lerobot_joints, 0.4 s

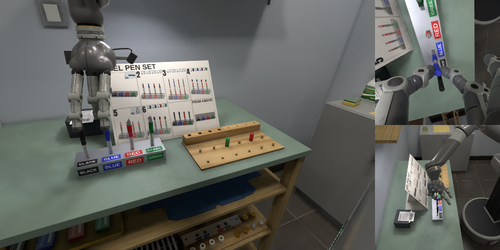R joints 15 52 33 80 -44 71 -147, 682 81 181, -9 6 -99, -85 51 10, 6, tips 0 -16 175, 30 95 176, 0 14 180, -30 95 176. Torso joints 867. Camera 169 194 389, 69 -56 -46, -62 -79 3
{"j1.pos": 14.7, "j2.pos": 52.3, "j3.pos": 32.6, "j4.pos": 79.8, "j5.pos": -44.2, "j6.pos": 70.6, "j7.pos": -147.2, "grip.pos": 4, "thumb_x.pos": 0.0, "thumb_y.pos": -15.7, "thumb_z.pos": 175.3, "index_x.pos": 30.3, "index_y.pos": 94.9, "index_z.pos": 175.6, "middle_x.pos": 0.0, "middle_y.pos": 13.5, "middle_z.pos": 179.6, "ring_x.pos": -30.3, "ring_y.pos": 94.5, "ring_z.pos": 176.4, "t1.pos": 867.2}

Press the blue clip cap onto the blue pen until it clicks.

{"j1.pos": 14.6, "j2.pos": 54.0, "j3.pos": 32.3, "j4.pos": 79.7, "j5.pos": -44.1, "j6.pos": 68.8, "j7.pos": -146.7, "grip.pos": 0, "thumb_x.pos": 0.0, "thumb_y.pos": 14.2, "thumb_z.pos": 159.0, "index_x.pos": 30.3, "index_y.pos": 94.6, "index_z.pos": 175.7, "middle_x.pos": 0.0, "middle_y.pos": -35.0, "middle_z.pos": 147.0, "ring_x.pos": -30.3, "ring_y.pos": 94.4, "ring_z.pos": 176.4, "t1.pos": 867.2}
